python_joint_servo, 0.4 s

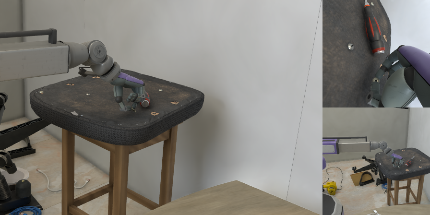R joints -60 88 218 -20 -47 1, 501 691 214, 32 -11 -94, 47 88 6, 0, tips 18 36 104, 19 58 103, 7 34 77, -8 30 69, -17 30 62. Torso joints 431. Camera 964 -712 783, -24 90 -35, 96 28 7
arm.servo_j([-1.053, 1.529, 0.218, -0.353, -0.817, 0.019])
arm.gripper.move(0.000)
arm.move_thumb(0.018, 0.036, 0.104)
arm.move_index(0.019, 0.058, 0.103)
arm.move_middle(0.007, 0.034, 0.077)
arm.move_ring(-0.008, 0.030, 0.069)
arm.move_little(-0.017, 0.030, 0.062)
torso.move(0.431)

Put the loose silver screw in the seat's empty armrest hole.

arm.servo_j([-1.017, 1.551, 0.242, -0.260, -0.919, 0.240])
arm.move_thumb(0.018, 0.038, 0.102)
arm.move_index(0.020, 0.056, 0.102)
arm.move_middle(0.006, 0.034, 0.077)
arm.move_ring(-0.008, 0.030, 0.068)
arm.move_little(-0.017, 0.031, 0.063)
